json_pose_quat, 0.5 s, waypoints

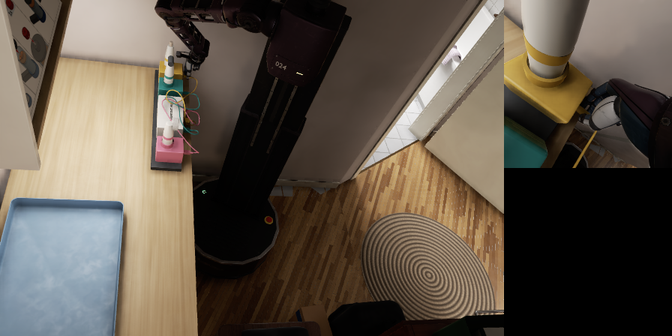R -140 -402 51, 24 5 -97, -87 -43 -24, 6, tips 12 31 104, 20 50 105, 4 49 104, -8 36 47, -18 35 43. Base. Camera 1213 37 1290, -64 -2 -77, -32 92 24
{"arm": {"position": [-0.140, -0.402, 0.051], "rotation": [0.085, -0.840, 0.529, -0.091], "gripper": 0.006, "thumb": [0.012, 0.031, 0.104], "index": [0.020, 0.050, 0.105], "middle": [0.004, 0.049, 0.104], "ring": [-0.008, 0.036, 0.047], "little": [-0.018, 0.035, 0.043]}, "base": [0.000, 0.000, 0.000]}

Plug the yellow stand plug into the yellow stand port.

{"arm": {"position": [-0.137, -0.409, 0.050], "rotation": [0.084, -0.840, 0.528, -0.092], "gripper": 0.000, "thumb": [0.016, 0.053, 0.094], "index": [0.018, 0.039, 0.101], "middle": [0.004, 0.039, 0.099], "ring": [-0.008, 0.035, 0.047]}}
